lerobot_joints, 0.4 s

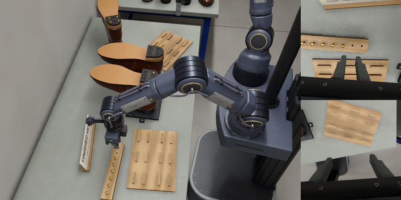R joints 7 13 2 90 -21 75 -1, 441 -322 293, 0 1 -100, 1 -100 -1, 82. L joints 8 41 -13 80 -13 54 -4, 531 367 108, 0 0 -100, 12 -99 0, 20. Torso joints 478. Base. Camera 211 971 1189, 18 -61 -77, -96 -27 -1
{"right_j1.pos": 7.2, "right_j2.pos": 13.1, "right_j3.pos": 2.0, "right_j4.pos": 90.5, "right_j5.pos": -20.8, "right_j6.pos": 75.2, "right_j7.pos": -0.5, "right_grip.pos": 75, "left_j1.pos": 8.4, "left_j2.pos": 41.4, "left_j3.pos": -13.3, "left_j4.pos": 79.7, "left_j5.pos": -12.5, "left_j6.pos": 54.0, "left_j7.pos": -4.0, "left_grip.pos": 18, "t1.pos": 478.1, "forward.pos": 0.0, "left.pos": 0.0, "turn_left.pos": 0.0}

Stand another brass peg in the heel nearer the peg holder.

{"right_j1.pos": 7.2, "right_j2.pos": 13.1, "right_j3.pos": 2.0, "right_j4.pos": 90.5, "right_j5.pos": -20.8, "right_j6.pos": 75.2, "right_j7.pos": -0.5, "right_grip.pos": 75, "left_j1.pos": 13.1, "left_j2.pos": 46.9, "left_j3.pos": -12.9, "left_j4.pos": 76.0, "left_j5.pos": -11.9, "left_j6.pos": 50.6, "left_j7.pos": -7.3, "left_grip.pos": 18, "t1.pos": 478.1, "forward.pos": 0.1, "left.pos": -0.1, "turn_left.pos": 0.0}
